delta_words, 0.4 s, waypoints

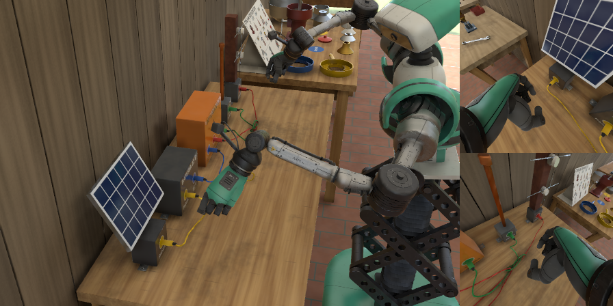R 148 795 1757, -34 92 -20, -21 13 97, 15, tips 17 26 106, 17 68 108, 6 43 75, -10 40 67, -22 39 59. L -46 825 1059, -24 90 37, 54 -19 82, 15, tips 17 -26 107, 17 -68 107, 6 -43 74, -10 -40 66, -21 -39 60. Base. Camera 1807, 0 53 85, 100 0 0

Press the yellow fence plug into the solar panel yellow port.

R right 16 up 13 away 18 tipaway 1 ccw 4 open 1t500500500i500500500m500500500r500500500l501500500 L left 59 down 67 near 27 tipaway 2 ccw 17 tipright 2 close 1t500500500i500500500r500499500l500500500 B500500500
